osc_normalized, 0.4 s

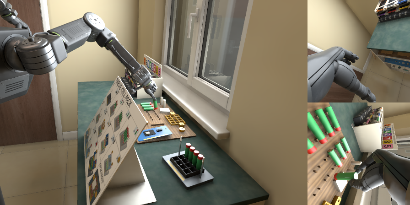R 539 -475 101, 28 -51 -81, 88 48 0, 7, tips 14 24 105, 13 51 105, 5 36 59, -8 34 52, -18 34 47. L 447 229 347, 0 0 -100, -100 0 0, 81, tips 13 10 103, 18 -89 104, 3 -90 105, -11 -90 102, -24 -88 86. Base. Camera -478 -746 500, 90 24 -38, 28 -96 6

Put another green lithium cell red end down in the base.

[-0.415, -0.261, 0.224, 0.062, 0.022, -0.173, 1.00, 0.000, 0.000, 0.000, 0.000, 0.000, 0.000, 0.000, 0.000, -0.006, 0.000, 0.000, -0.006, 0.000, 0.000, 0.000, 0.000, 0.000, 0.000, 0.000, 0.000, 0.000, -1.00, 0.000, 0.000, 0.000, 0.000, 0.000, 0.000, 0.000, 0.000, 0.000, 0.000, 0.000, 0.000, 0.000, 0.000, 0.000, 0.000, 0.000, 0.000]
